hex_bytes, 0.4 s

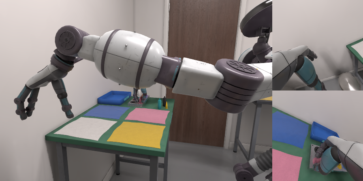R 31 367 1341, 0 100 -1, -83 1 56, 24, tips 22 36 153, 30 81 155, 5 80 154. L -288 197 559, 0 100 0, 100 0 -5, 119, tips 21 13 152, 30 -130 154, 6 -130 154. Base. Camera 413, 0 21 98, 100 0 0

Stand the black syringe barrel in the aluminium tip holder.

7FF7FF6D1800800800B1D8007B180080084C80580C848807800800800800800800000800800800800800800800800800800800800
